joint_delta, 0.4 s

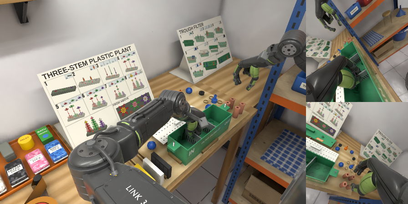R joints -7 61 28 125 57 -89 26, 388 -430 183, 0 0 -100, 99 -17 0, 32, tips 15 23 125, 24 71 125, 6 70 126, -10 40 66, -22 39 59. L joints 75 3 -93 80 88 -47 -18, 409 -174 65, -2 -3 -100, 1 100 -3, 0, tips 15 -39 124, 24 -53 126, 6 -54 124, -10 -43 56, -22 -42 51. Torso joints 457. Base. Camera 110 300 614, 59 -54 -60, -67 -74 0

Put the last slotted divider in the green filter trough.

R500500500500500500500501t500500500i500501500m500500500r500500500l500500500 L501500500500500500500504t500504500i500496500m500497500r500501500l501500500 B500500500
